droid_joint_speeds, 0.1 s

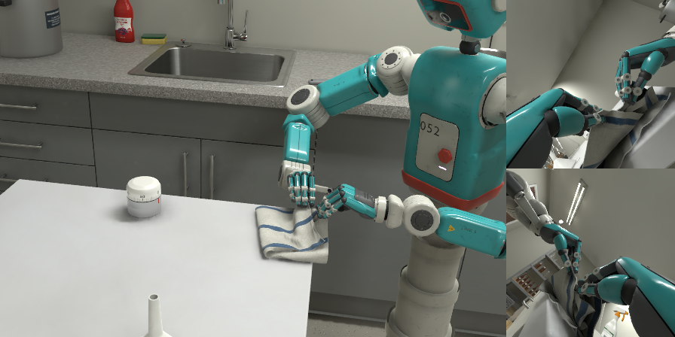R joints 47 51 -78 96 -133 -40 -169, 371 -49 960, 54 77 -34, 20 28 94, 0, tips 10 26 83, 15 32 82, 2 31 84, -8 28 81, -17 30 72. L joints 28 35 -44 110 28 -9 14, 386 -1 974, 57 -59 -57, -40 41 -82, 0, tips 13 -27 83, 16 -34 83, 3 -27 83, -8 -29 81, -18 -30 72. Torso joints 381. Camera 996 592 1452, -55 -71 -43, -80 60 4

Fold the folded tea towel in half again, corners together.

[0.00, 0.00, 0.00, 0.00, 0.00, 0.00, 0.00, 0.99, 0.006, 0.055, -0.031, -0.009, -0.033, -0.015, 0.002, -0.015, -0.009, 0.000, 0.000, 0.000, 0.000, 0.000, 0.000, 0.00, 0.00, 0.00, 0.00, 0.00, 0.00, 0.00, 1.00, 0.000, 0.000, 0.000, 0.000, 0.000, 0.000, 0.000, 0.000, 0.000, 0.000, 0.000, 0.000, 0.000, 0.000, 0.000, 0.000]
